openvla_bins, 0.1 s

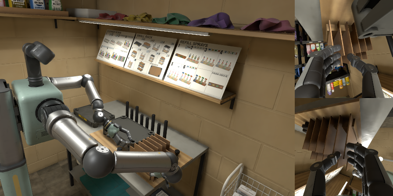R 40 353 1043, -29 16 94, -88 34 -33, 15, tips 0 -17 145, 23 16 146, 0 16 146, -23 16 146. L -115 264 1204, 77 63 -3, 46 -53 71, 15, tips 0 17 145, 23 -16 147, 0 -16 147, -23 -16 147. Base. Camera 1619, 6 -93 -37

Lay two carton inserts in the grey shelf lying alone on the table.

125 130 131 128 127 129 32 128 128 128 128 128 128 128 128 128 128 128 128 128 128 128 128 128 128 31 128 128 128 128 128 128 128 128 128 128 128 128 128 128 128
